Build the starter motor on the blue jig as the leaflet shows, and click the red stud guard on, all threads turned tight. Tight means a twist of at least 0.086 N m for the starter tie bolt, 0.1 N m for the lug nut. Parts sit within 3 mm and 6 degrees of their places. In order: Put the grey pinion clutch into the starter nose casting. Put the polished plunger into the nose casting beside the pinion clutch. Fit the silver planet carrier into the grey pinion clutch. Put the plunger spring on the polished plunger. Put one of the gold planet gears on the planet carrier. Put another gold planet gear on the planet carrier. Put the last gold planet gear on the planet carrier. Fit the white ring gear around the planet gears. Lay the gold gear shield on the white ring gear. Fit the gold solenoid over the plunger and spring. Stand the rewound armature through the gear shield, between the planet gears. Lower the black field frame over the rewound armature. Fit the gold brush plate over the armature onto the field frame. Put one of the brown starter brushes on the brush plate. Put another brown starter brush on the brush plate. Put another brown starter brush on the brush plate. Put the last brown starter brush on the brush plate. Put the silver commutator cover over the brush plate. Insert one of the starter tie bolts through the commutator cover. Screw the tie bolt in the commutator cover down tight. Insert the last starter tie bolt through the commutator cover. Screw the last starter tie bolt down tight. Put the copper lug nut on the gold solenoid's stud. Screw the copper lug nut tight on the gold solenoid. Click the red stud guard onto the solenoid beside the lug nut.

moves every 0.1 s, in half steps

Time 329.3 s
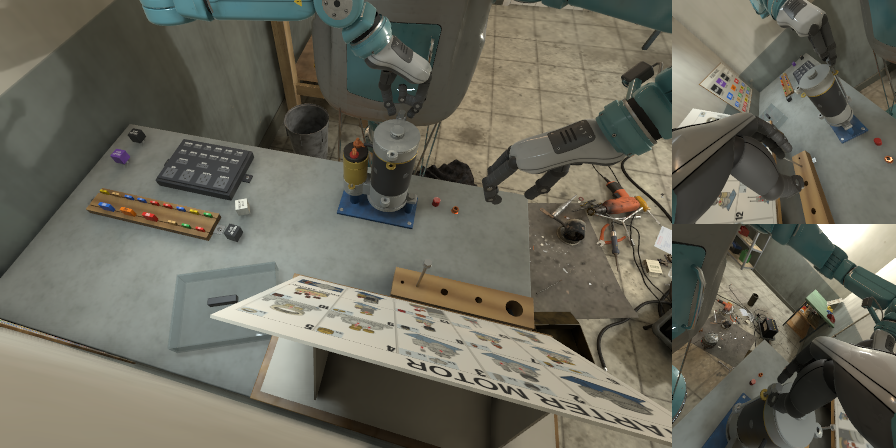C559 R527602375501600500599499486009t515530624i515565626m507544568e433559395 L563599325500600500600500498036t515479624i524428625m506428625e637562371

R500500500501402497500t500501500i500498499m500500503
R502500499499418498500t500501500m500500502
R501500502500444500500i500498500m499500502
R501500502500472500500m499500502
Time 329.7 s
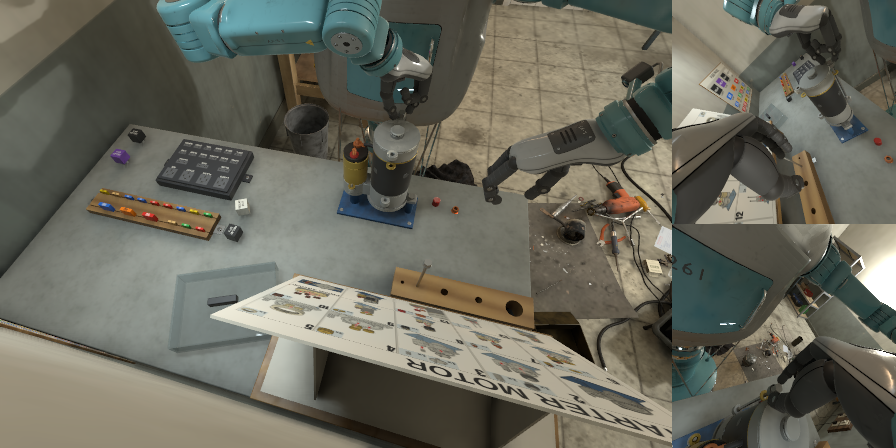C559 R527602375502600501591498542007t515531624i515563625m507543572e442568390 L563599325500600500600500498036t515479624i524428625m506428625e637562371

Rm500501502
hold
hold
R500500500498502501500t500502500i500497500m500500501
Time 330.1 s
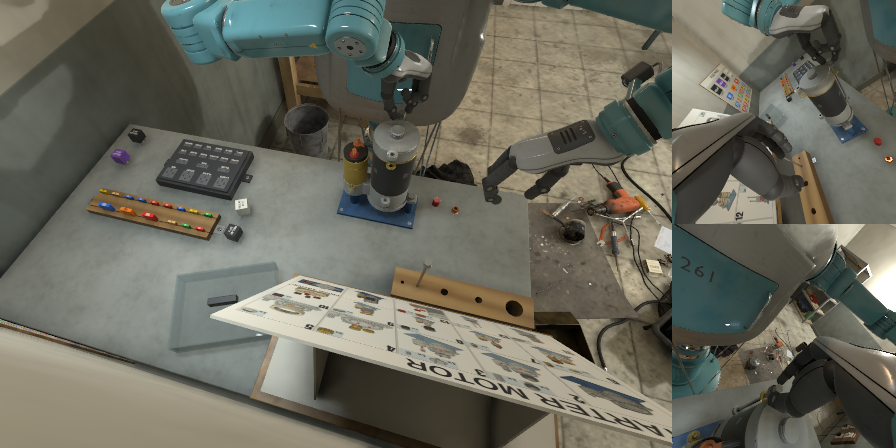C559 R527602375502600501589498545007t515531624i515562626m507543574e443569389 L563599325500600500600500498036t515479624i524428625m506428625e637562371

R499500498498504501500t500505500i501494500
R499500498500512500500i501494500
R500500500500522500500t500504500i500499500
R498502501501546502500t500504500
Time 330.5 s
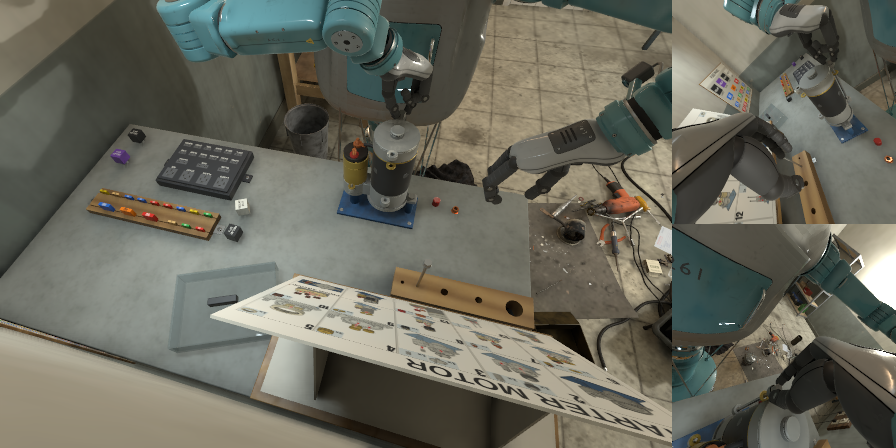C559 R527602375502600501594498534001t515535625i516560626m507543574e441568390 L563599325500600500600500498036t515479624i524428625m506428625e637562371

R497502499501570502500t500503499i501493498
R500500500500586500500t501506498i502488497m500500497e455454527
R500500500499592498500t501509497i502485495
R498500501499594498500m500500497
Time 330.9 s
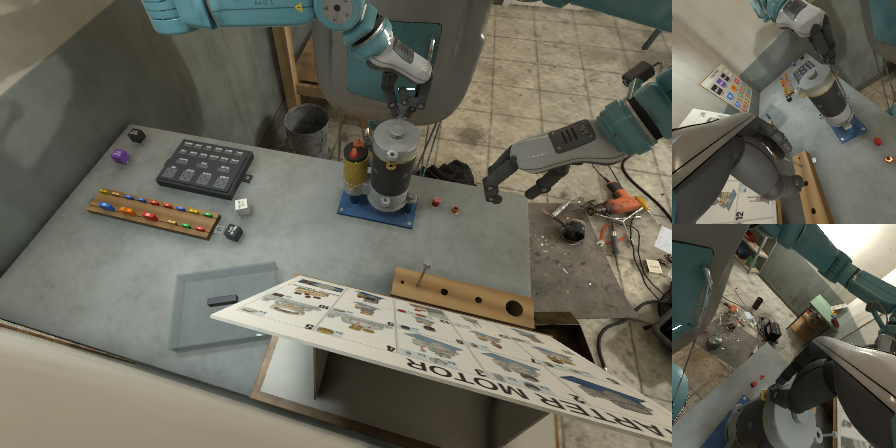C559 R527602375502600500597498474000t515536624i516558626m507543572e433560395 L563599325500600500600500498036t515479624i524428625m506428625e637562371

R498500501500594500500m500500497e501456506
R498500501500594500500t502509497m500500497
R498500501500600500500i502487496m500500497
R498500501500608500500m500500497
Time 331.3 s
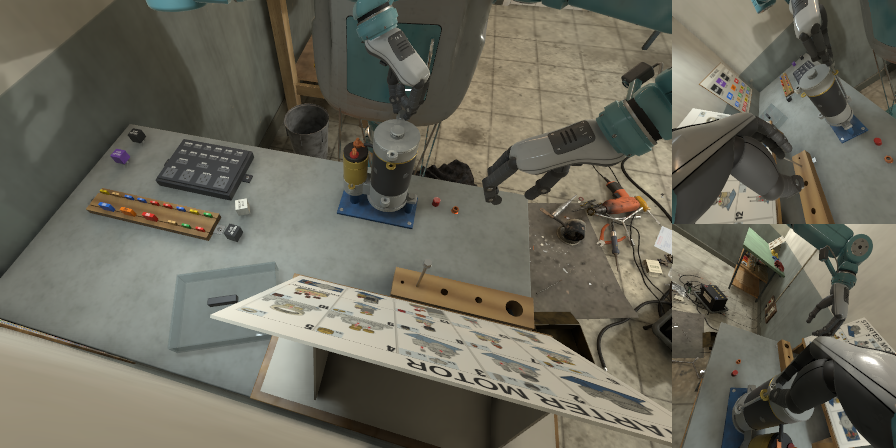C559 R527602375502600499558499419000t515536624i516559626m507544568e436552395 L563599325500600500600500498036t515479624i524428625m506428625e637562371

R498500501499610503500
R498500501499610503500m500500497
R498500501499602503500e605472478
R498500501499584503500t500507498i501491497e587456494
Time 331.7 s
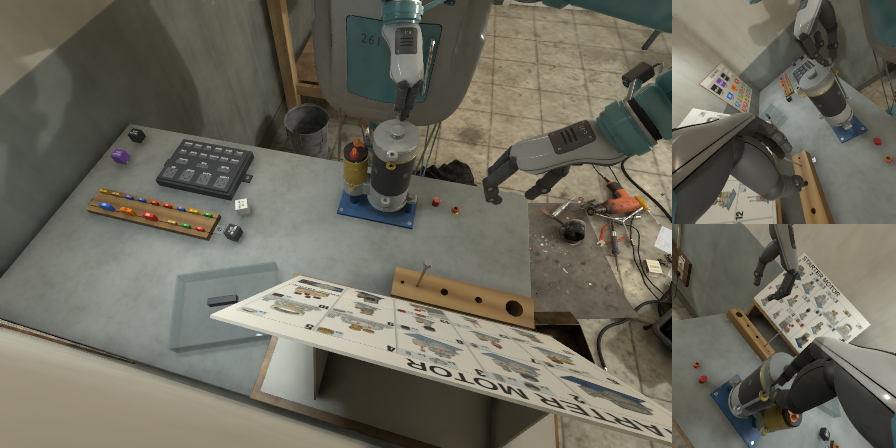C559 R527602375501600499496499400000t516535624i516558626m507544566e456545389 L563599325500600500600500498036t515479624i524428625m506428625e637562371

R498500501499530503500t500503499i500497499m500500501
R496500502501474502500t500501500i500501500e476486510
R496500502503430501500t501499500i500502500
R498502501500406500500t500498500i500502500
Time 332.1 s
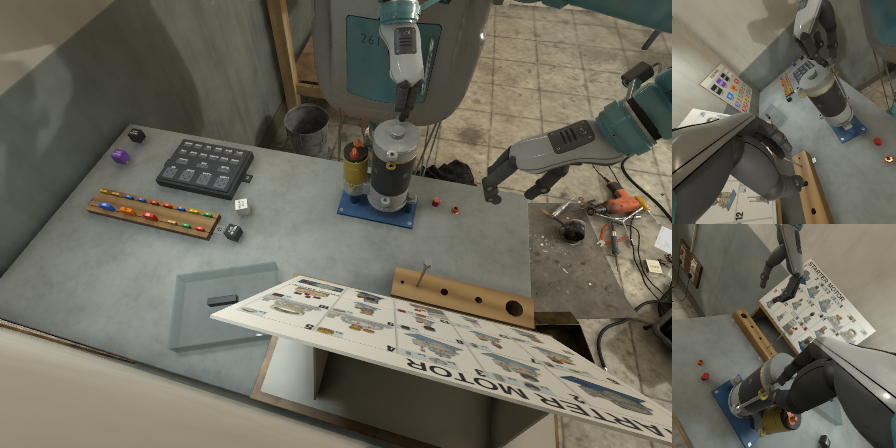C559 R527602375500600499502499400002t516535624i516560626m507544566e454541391 L563599325500600500600500498036t515479624i524428625m506428625e637562371

R499502503500394500500t500498500i500502500e397540523
R498502501500392500500t499495500i499506500m500500502
R500502500500398500500t499497500i499505499
R500500500502404499500m500500502
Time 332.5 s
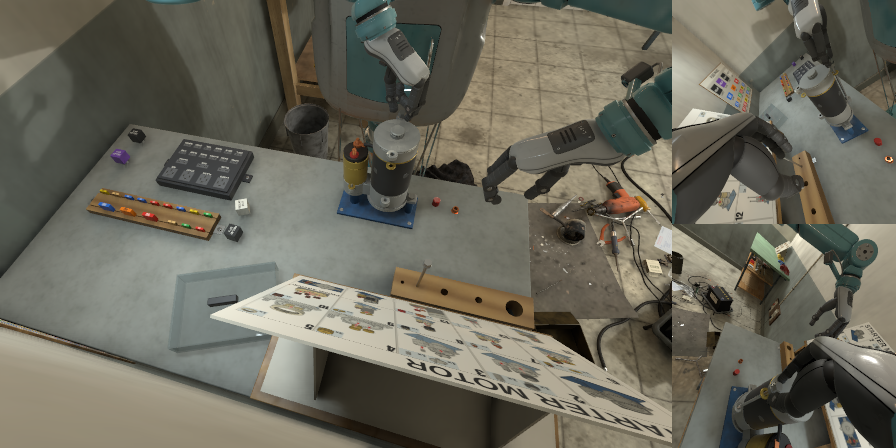C559 R527602375500600499575499434009t515530624i515565626m507544568e436550395 L563599325500600500600500498036t515479624i524428625m506428625e637562371

R499500498502406499500i500501499m500500502
R500498496499408498500i500499500
R501500497499406498500m499500502e510566484
R500500500500398500500m499500502
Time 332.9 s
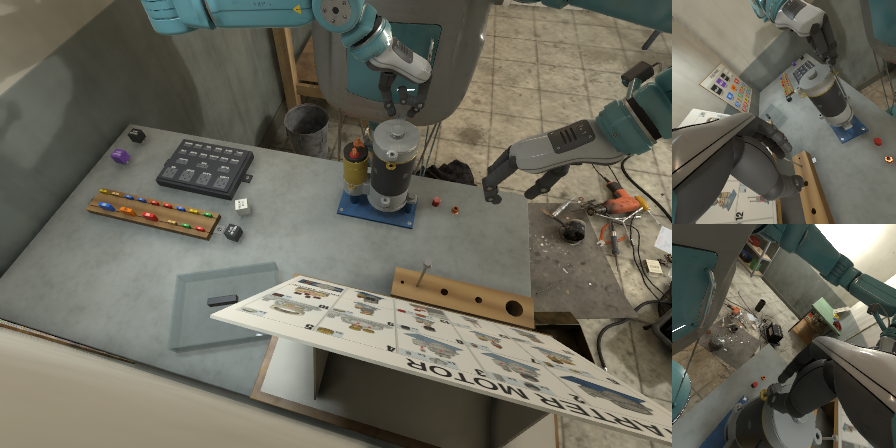C559 R527602375501600501600499494009t515530624i515565625m506544570e433560395 L563599325500600500600500498036t515479624i524428625m506428625e637562371

R500502500500402500500t500501500m500500504
R502500499499418498500t501505499i501495499m500500503
R501500502499444498500t500501500i500498500m500500503
R501500502500472500500
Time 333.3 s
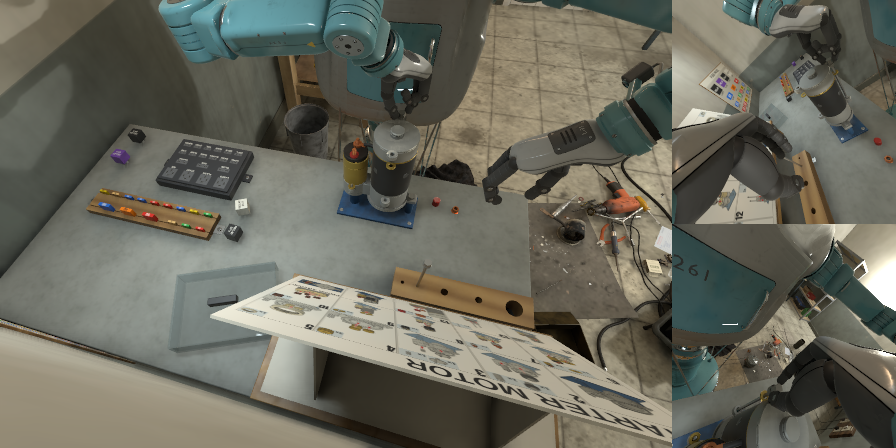C559 R527602375502600502590497544005t515533624i515562625m506543574e442568390 L563599325500600500600500498036t515479624i524428625m506428625e637562371

R500500500
R499500498498500501500
Rt500499500
Rt500502500i500497500
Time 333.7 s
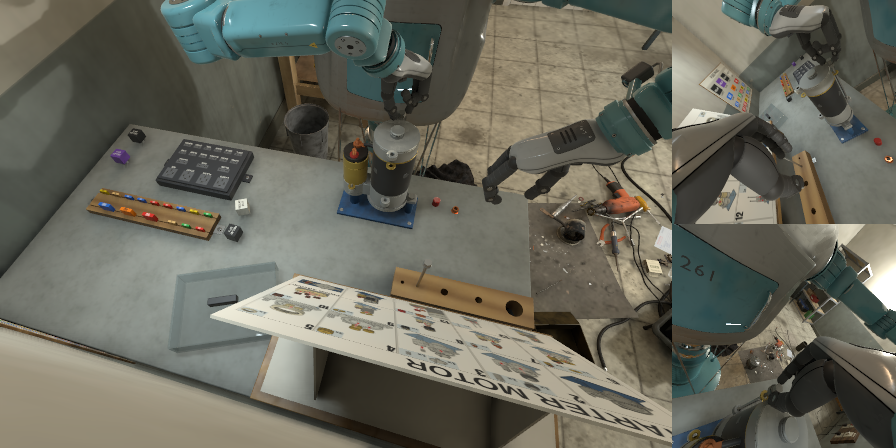C559 R527602375502600501589498545007t515531624i515563626m506543574e443568390 L563599325500600500600500498036t515479624i524428625m506428625e637562371

R500500500500502500500t500505500i501495500
R500500500500506500500i501494500
R500500500500520500500t500505500i501494500
R498500501500538500500t500501500i500498500
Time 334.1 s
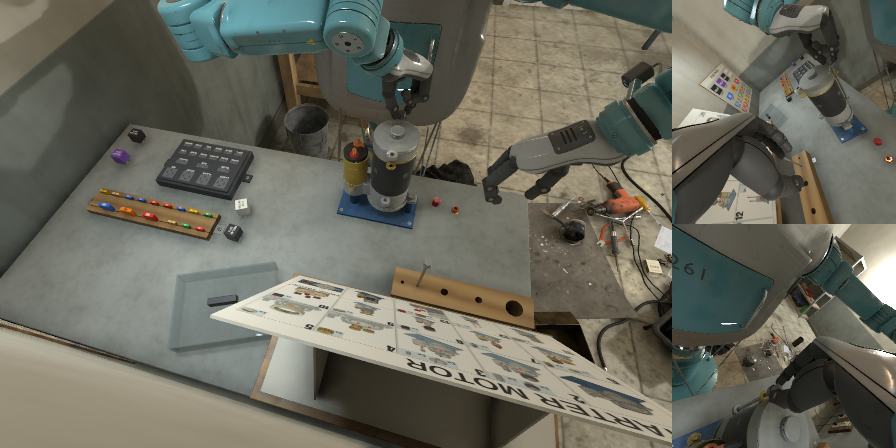C559 R527602375502600501593498536001t515535625i516559626m506543575e442568390 L563599325500600500600500498036t515479624i524428625m506428625e637562371

R498502501500566500500t500504499i500494498m500500499
R497502499501590502500t501508497i501490496m500500497e447458529
R499500498500598500500t502510496i502488495
R498500501500598500500m500500497
